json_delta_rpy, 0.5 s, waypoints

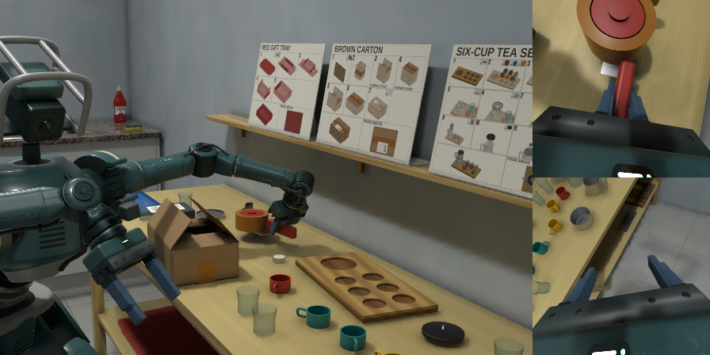R 509 -256 213, 67 -1 -74, -1 -100 0, 90. L 349 676 53, -50 31 -81, 53 85 0, 22. Base. Camera 1019 -1031 616, -38 90 -21, 92 39 1

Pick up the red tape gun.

{"right": {"position": {"x": -0.1, "y": -0.3, "z": 2.9}, "rotation": {"roll": 0.1, "pitch": 0.0, "yaw": 0.0}}, "left": {"position": {"x": 15.6, "y": -79.9, "z": 49.3}, "rotation": {"roll": -1.6, "pitch": 4.8, "yaw": -34.3}, "grip": 0.00}, "base": {"forward": -0.2, "left": -0.1, "turn_left": 0.0}}
